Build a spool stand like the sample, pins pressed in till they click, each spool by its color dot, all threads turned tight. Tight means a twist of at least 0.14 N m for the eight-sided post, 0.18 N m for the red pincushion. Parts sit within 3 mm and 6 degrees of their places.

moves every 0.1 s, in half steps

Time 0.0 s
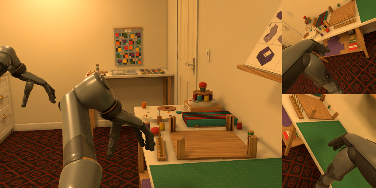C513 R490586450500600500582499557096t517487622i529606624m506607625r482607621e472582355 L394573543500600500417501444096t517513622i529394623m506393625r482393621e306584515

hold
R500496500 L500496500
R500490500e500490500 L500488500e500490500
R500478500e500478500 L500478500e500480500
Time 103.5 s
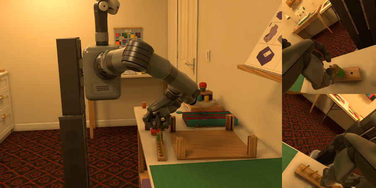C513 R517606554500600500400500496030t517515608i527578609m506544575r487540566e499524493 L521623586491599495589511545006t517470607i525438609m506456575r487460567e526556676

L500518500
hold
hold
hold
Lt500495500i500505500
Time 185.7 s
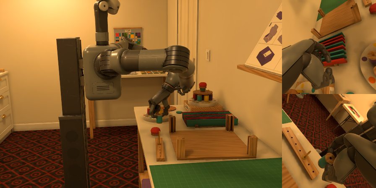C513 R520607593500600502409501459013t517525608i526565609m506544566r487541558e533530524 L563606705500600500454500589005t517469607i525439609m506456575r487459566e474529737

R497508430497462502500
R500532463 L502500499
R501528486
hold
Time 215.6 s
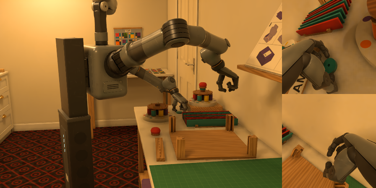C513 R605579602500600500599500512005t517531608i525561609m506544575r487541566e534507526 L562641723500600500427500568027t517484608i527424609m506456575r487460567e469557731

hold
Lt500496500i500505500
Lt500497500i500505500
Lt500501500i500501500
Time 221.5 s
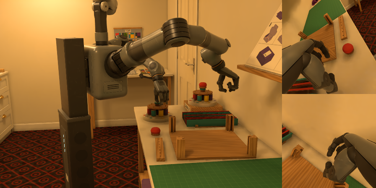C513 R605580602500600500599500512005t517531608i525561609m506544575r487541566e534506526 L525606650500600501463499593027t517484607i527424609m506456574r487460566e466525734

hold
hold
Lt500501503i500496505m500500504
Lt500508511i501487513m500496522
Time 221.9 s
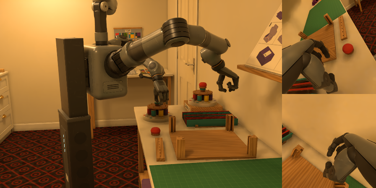C513 R605579602500600500599500512005t517531608i525561609m506544575r487541566e534506526 L525606650500600500463500593028t517484608i527423610m506457575r487460567e466525734

L501500502t500519515i502477514m500474542
Lt500526510i502476507m500451542
Li501485502m500443526
Lm500464507
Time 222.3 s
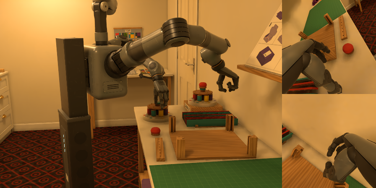C513 R605579602500600500599500512005t517531608i525561609m506544575r487541566e534506526 L525606651500600500463500593080t517506623i529397624m506422622r487460567e466525734

Lt500504499i500498500m500481500
hold
Lt500501500
hold
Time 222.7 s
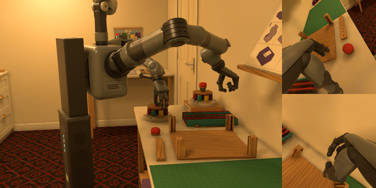C513 R605579602500600500599500512005t517531608i525561609m506544575r487541566e534506526 L525606650500600500463500593096t517513622i529393623m506393625r487460567e466525734

hold
L495512480500504500500t500488502i499505502m500506500
L488526456500510500500i499511502m500511500
L482542432500518500500t500490501i499511501m500512500
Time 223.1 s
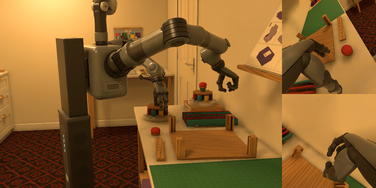C513 R605579602500600500599500512005t517531608i525561609m506544575r487541566e534506526 L524609646500600500466500594089t517504624i529399625m506399625r487460567e470526733

L478552418500522500500t500496500i499511500m500512500
L476554410499524498500t500496500i500503499m500505500
L476552415499522498500t500495500i500503500m500504500
L481542430500518500500t500498500i500500499m500501500
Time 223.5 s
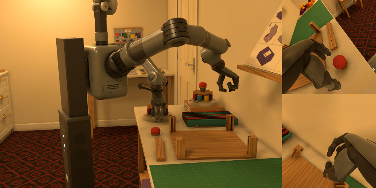C513 R605579602500600500599500512005t517531608i525561609m506544575r487541566e534506526 L519620628500600500482500598073t517498624i528408625m506409625r487460567e485533723

L486528452500512500500t500494500i500503500m500504500r500500498
L493514476499506498500t500499500i500501500m500501500r500499500
L496504493t500495500i500503501m500503500r500500499
Lt500501500i500501500m500499500r500500501
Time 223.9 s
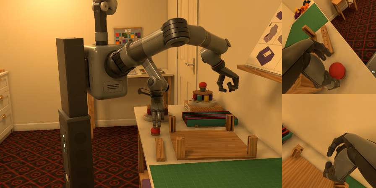C513 R605579602500600500599500512005t517531608i525561609m506544575r487541566e534506526 L517624621500600500488500599067t517494624i527411625m506412625r487460566e490536718

hold
Lm500499500
hold
L502512499
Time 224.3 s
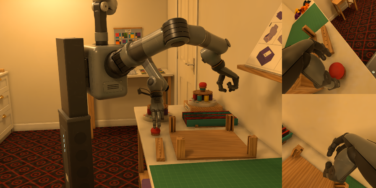C513 R605579602500600500599500512005t517531608i525561609m506544575r487541566e534506526 L517624621500600500487500599068t517495624i527411625m506411625r487460567e490536718

L502534499
L500550500
L499554498
L499542498
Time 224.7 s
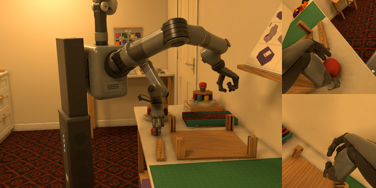C513 R605579602500600500599500512005t517531608i525561609m506544575r487541566e534506526 L518635621500600500487500599068t517495624i527411625m506411625r487460567e491542716

L500520500
hold
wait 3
Lt500498500i500503500m500503500
Lt500492500i499509500m500508500
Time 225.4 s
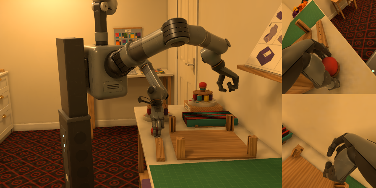C513 R605579602500600500599500512005t517531608i525561609m506544575r487541566e534506526 L518636621500600500487500599067t517495624i527412625m506412625r487460567e491544716

Lt500489500i499512500m500512500
Lt500489500i499512500m500512500
Lt500490500i499511500m500511500
Lt500503500i500499500m500505500
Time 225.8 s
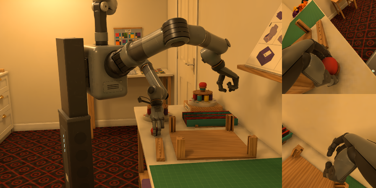C513 R605579602500600500599500512005t517531608i525561609m506544575r487541566e534506526 L518636621500600500487500599045t517485624i526424625m506425625r487460567e491544716

Lt500498499i500501499m500501499
Lt501489498i500504499m500502498r500500498
Lt501481497i499508499m500506498r500500497
Lt501482497i499509499m500507498
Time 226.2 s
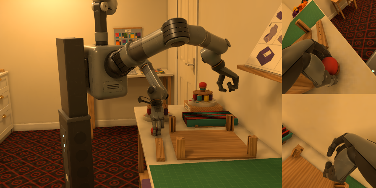C513 R605579602500600500599500512005t517531608i525561609m506544575r487541566e534506526 L518636621500600500487500599044t517485623i526424624m506425624r487460566e491544716

L499496503t501482497i499511498m500510498r500500497
L500484521500496500500t502482497i499512498r500500497
L504470544500488500500r500500497
L505460573500480500500r500500497
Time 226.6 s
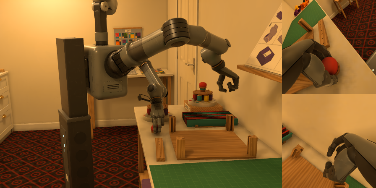C513 R605580601500600500599500512005t517531608i525561609m506544575r487541566e534506526 L518633626500600500484500599043t517484623i526425624m506426624r487460561e488540719

L508454597500474500500
L509450608500472500500t502481497i499510498r500499497
L510450610501472502500
L510450610501472502500
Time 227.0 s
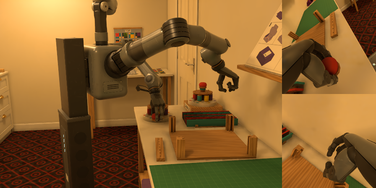C513 R605579602500600500599500512005t517531608i525561609m506544575r487541566e534506526 L520622648501600500464500593043t517484623i526425624m506426624r487459558e470531733

L509450608501472502500r500499499
L509450608501470502500
L510450610501470502500
L510452610500472500500
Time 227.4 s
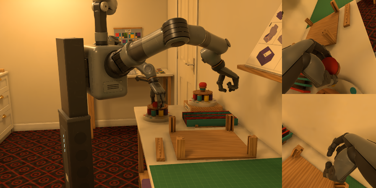C513 R605579602500600500599500512005t517531608i525561609m506544575r487541566e534506526 L522611671500600501444499583043t517484623i526425624m506426624r487458557e448525740

L511452607500472500500
L512454604503472501500
L509464596503474501500
L506494563500482500500
